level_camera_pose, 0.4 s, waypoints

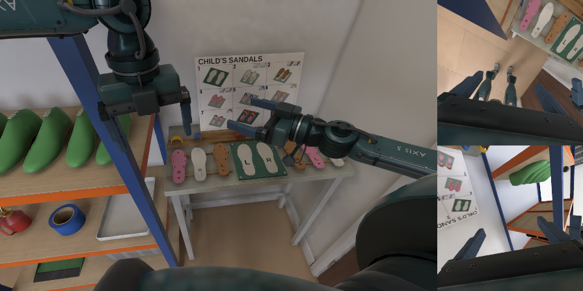R 64 289 418, -84 6 54, -54 -2 -84, 110. L -117 251 287, 0 100 0, 93 0 38, 110. Base. Head -22 44. Camera 623, 0 69 72, 100 0 0
R516572354416506554446498416110 L471563322500600500593500538110 B500500500 E500500

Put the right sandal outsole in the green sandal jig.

R528587364455506589453413483110
